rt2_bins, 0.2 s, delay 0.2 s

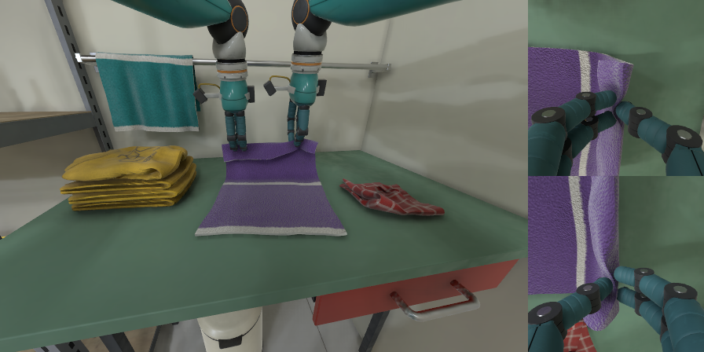R 649 -83 975, 24 0 -97, 97 5 24, 1, tips 0 -12 145, 12 7 146, -12 7 147. L 643 60 962, 24 0 -97, 97 3 24, 0, tips 0 9 145, 12 -8 145, -12 -6 147. Base. Head 0 24. Camera 200 0 1072, 91 0 -41, 0 -100 0

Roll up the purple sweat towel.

0 123 129 128 128 128 128 255 128 128 128 128 128 128 128 128 128 123 129 128 128 128 128 255 128 128 128 128 128 128 128 128 128 133 127 128 128 128
